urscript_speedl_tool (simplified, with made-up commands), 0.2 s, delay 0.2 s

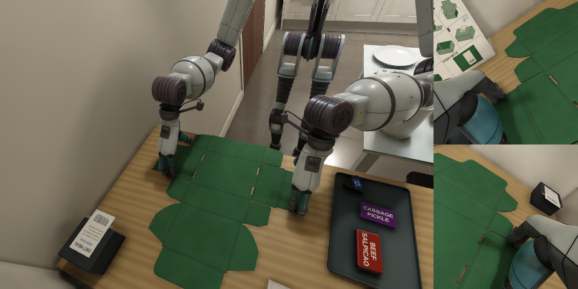R -216 629 437, 5 99 11, -43 13 -89, 119, tips 21 -14 152, 30 130 154, 5 131 155. L 173 629 293, 4 99 12, 31 -13 94, 119, tips 21 14 152, 30 -130 154, 6 -131 155. Base. Camera 1500, -10 79 60, 99 13 0

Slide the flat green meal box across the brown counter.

right: speedl(in_tool([0.047, -0.135, 0.016, 0.00, 0.00, 0.00]), a=5)
right: rq_move(0)
right: set_thumb([0.000, 0.000, 0.000])
right: set_index([0.000, 0.000, 0.000])
right: set_middle([0.000, 0.000, 0.000])
left: speedl(in_tool([-0.065, 0.118, 0.017, 0.00, 0.00, 0.02]), a=5)
left: rq_move(0)
left: set_thumb([0.000, 0.000, 0.000])
left: set_index([0.000, 0.000, 0.000])
left: set_middle([0.000, 0.000, 0.000])
set_base([0.000, 0.000, 0.00])
